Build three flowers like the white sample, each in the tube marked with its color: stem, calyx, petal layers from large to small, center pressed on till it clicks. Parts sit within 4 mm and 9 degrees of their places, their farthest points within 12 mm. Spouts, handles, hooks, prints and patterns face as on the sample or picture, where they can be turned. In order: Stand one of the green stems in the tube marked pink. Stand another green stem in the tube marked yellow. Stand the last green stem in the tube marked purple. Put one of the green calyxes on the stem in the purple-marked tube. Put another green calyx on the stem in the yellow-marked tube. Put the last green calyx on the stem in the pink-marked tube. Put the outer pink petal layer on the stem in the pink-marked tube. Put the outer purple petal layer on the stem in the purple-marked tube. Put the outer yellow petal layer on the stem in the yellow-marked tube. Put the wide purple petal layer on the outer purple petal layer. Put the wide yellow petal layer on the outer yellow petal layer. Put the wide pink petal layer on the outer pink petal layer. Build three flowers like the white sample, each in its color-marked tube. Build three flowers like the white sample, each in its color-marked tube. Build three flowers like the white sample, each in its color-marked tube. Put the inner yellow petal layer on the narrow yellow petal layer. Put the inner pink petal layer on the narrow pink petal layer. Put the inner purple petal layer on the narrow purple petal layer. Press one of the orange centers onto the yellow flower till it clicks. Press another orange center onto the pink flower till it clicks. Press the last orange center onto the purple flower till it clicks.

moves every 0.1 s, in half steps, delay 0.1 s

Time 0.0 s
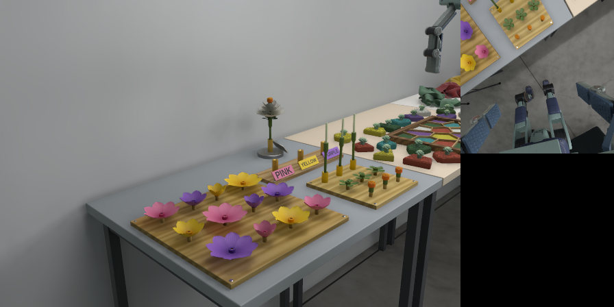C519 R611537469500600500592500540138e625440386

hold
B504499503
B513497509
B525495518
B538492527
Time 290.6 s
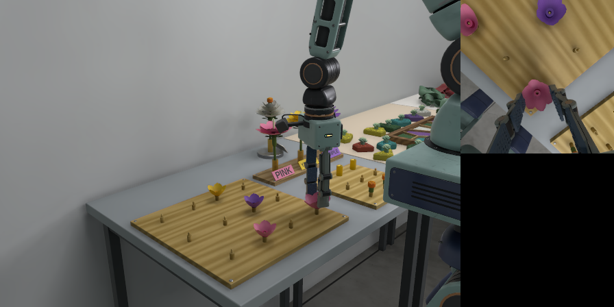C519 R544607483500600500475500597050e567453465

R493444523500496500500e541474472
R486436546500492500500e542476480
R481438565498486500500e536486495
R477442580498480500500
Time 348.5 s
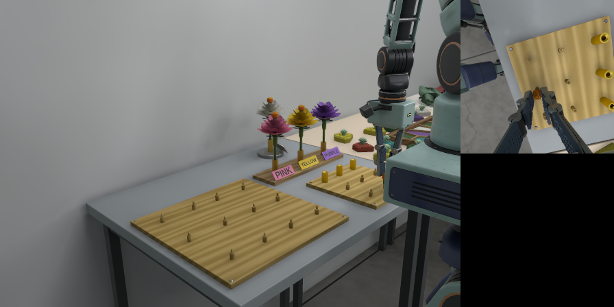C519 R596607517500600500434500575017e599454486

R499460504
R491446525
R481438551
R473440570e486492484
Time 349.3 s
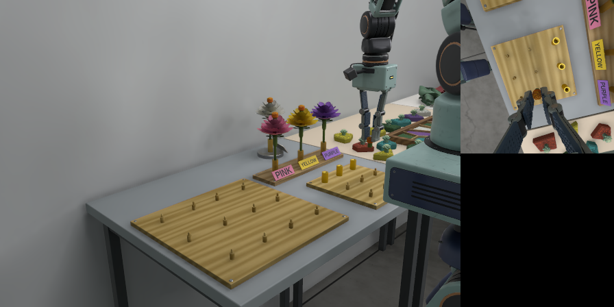C519 R588586536500600500434500575017e596450478

R467458587
R466460589
R466460589
R466462589
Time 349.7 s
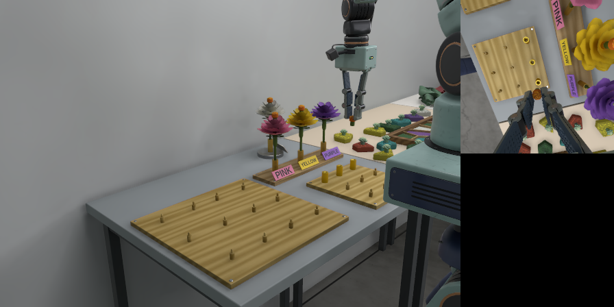C519 R580575558500600499434501575017e593456488

R464464590
R464466590
R467472587
R475484566
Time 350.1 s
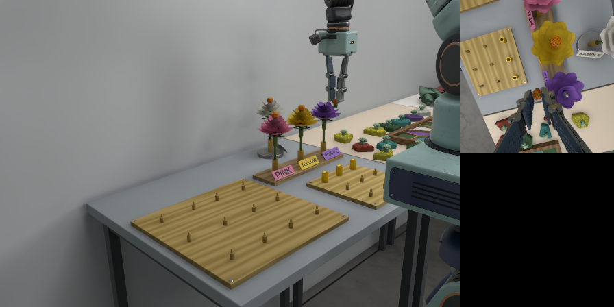C519 R572567577500600499434501575017e589467499

R484496545
R491500523
hold
hold
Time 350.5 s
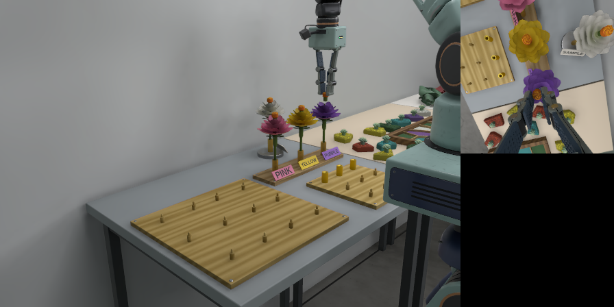C519 R569566586500600499434500575017e588471503

hold
R501502506
R502504512
R504506514
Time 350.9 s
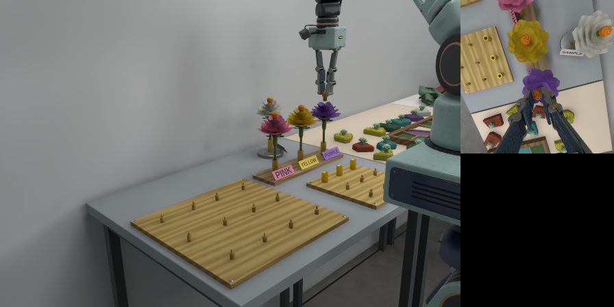C519 R569566586500600500434500575017e588472504

R504508512
R501512506
R498516502
R498518500
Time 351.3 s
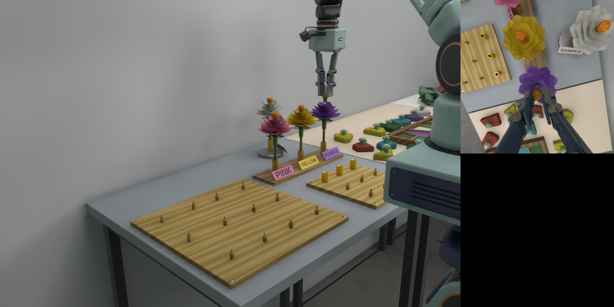C519 R570568588500600500434500575017e588474506

R500518500
R500514500
R500510500
R500512500
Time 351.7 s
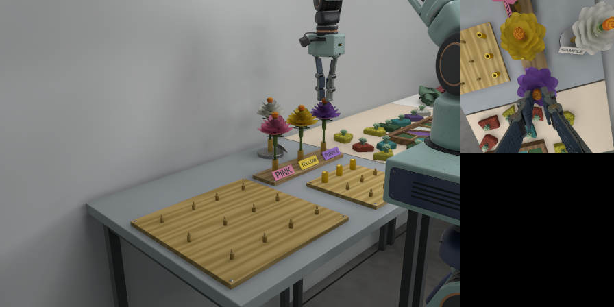C519 R569571588500600500434500575017e588475507

R500516500
R500522500
R500528498
hold
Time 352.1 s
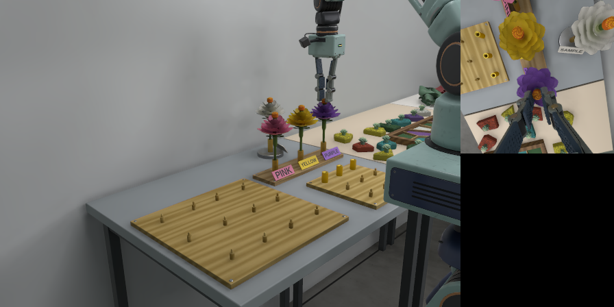C519 R569572589499600501434499575018e588475507

hold
hold
R502516498
R502508498
R502498498
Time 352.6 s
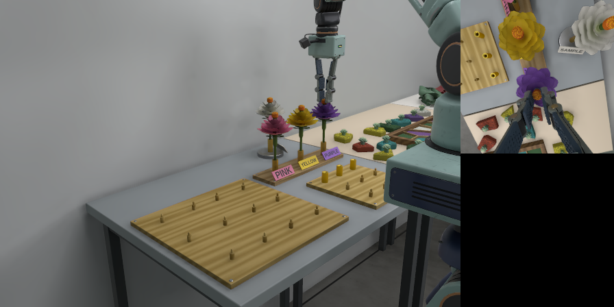C519 R569572589499600501434499575017e588475507

R500492498
R500490498
hold
hold
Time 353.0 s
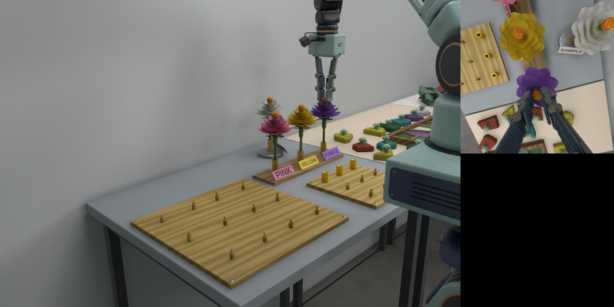C519 R569571588499600500434499575017e588475506

R500500500498500498500
hold
hold
R502504500
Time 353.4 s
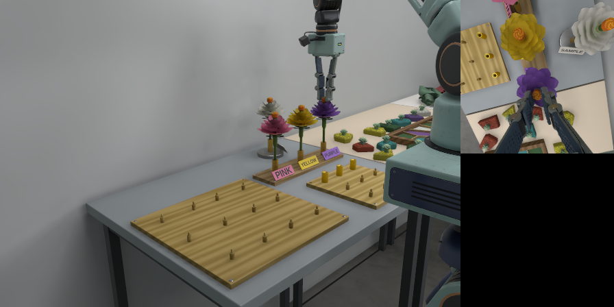C519 R569571588500600500434500575017e588475506

R502508500
hold
hold
hold
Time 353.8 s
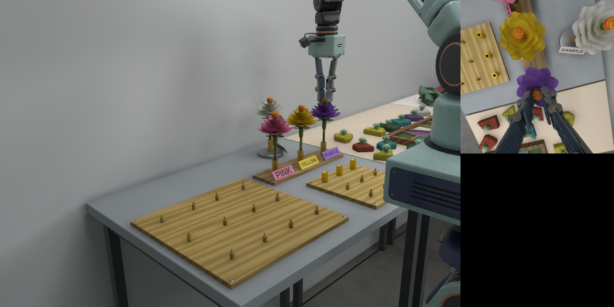C519 R569572588500600500434500575017e588475507

R500502500500500500510
R500502500500500500505
hold
hold
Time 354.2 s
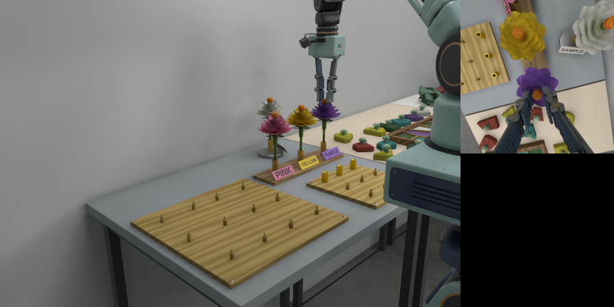C519 R569572588500600500434500575023e588475507

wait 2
R500496500
R500490500
R500480500
R500468500
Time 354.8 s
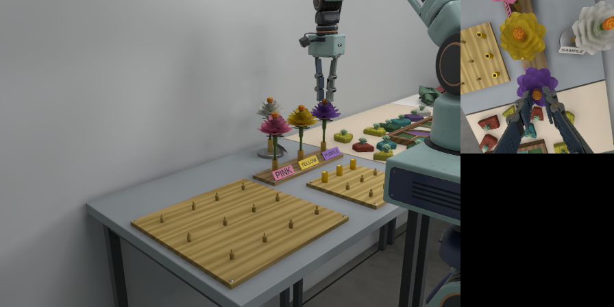C519 R569570588500600500434500575023e588475506

R500470500
R500484500
hold
hold
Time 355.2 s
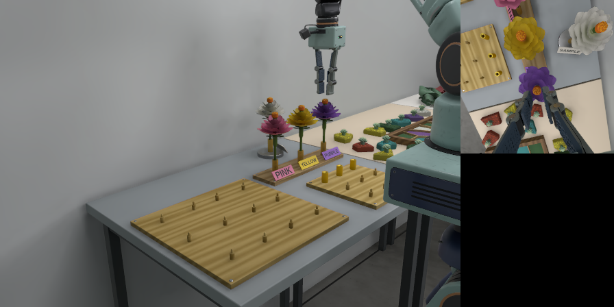C519 R569565588500600500434500575023e588474505

R500486500500500500540
R500470500500500500540
R500450500500500500540
R500440500500500500540
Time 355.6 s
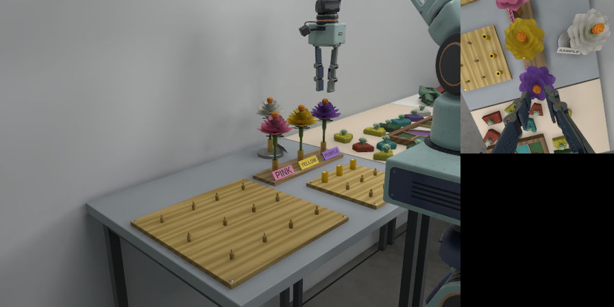C519 R569561588500600500434500575041e589472504

R500444500500500500532
R500462500
R498482502
hold
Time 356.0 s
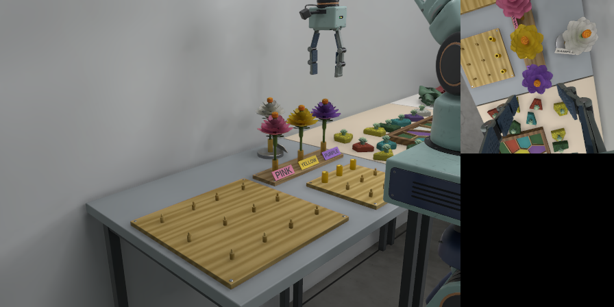C519 R569550588500600500434500575080e589471503

R500502500
hold
hold
hold
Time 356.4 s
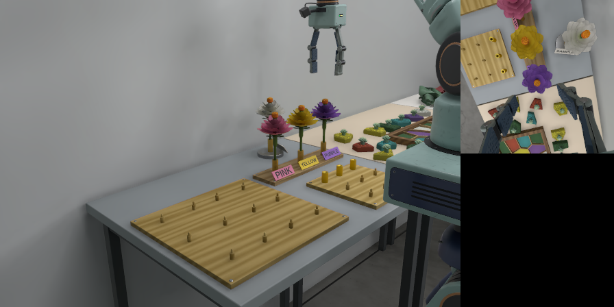C519 R569551588500600500434500575080e589471503

hold
hold
hold
hold
